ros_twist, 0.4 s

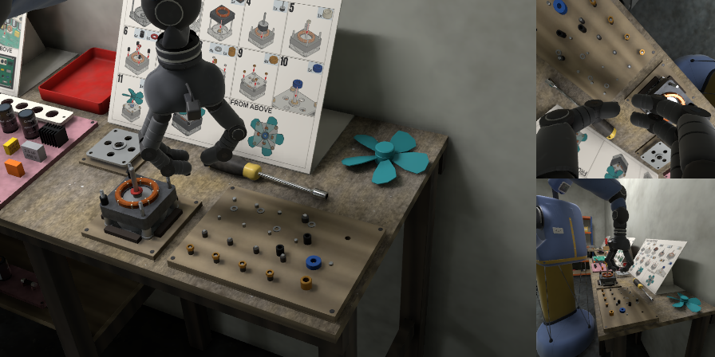R 708 -1 91, -1 0 -100, -99 -11 1, 15, tips 0 -19 158, 15 18 160, -15 18 160. Camera 787 -917 766, 2 79 -62, 99 -9 -7

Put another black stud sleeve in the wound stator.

twist: {linear: {x: 0.199, y: -0.117, z: -0.036}, angular: {x: 0.00, y: -0.01, z: -0.58}}
gripper: {position: 0.015}
thumb: {thumb_x: 0.000, thumb_y: 0.000, thumb_z: 0.000}
index: {index_x: 0.000, index_y: 0.000, index_z: 0.000}
middle: {middle_x: 0.000, middle_y: 0.000, middle_z: 0.000}
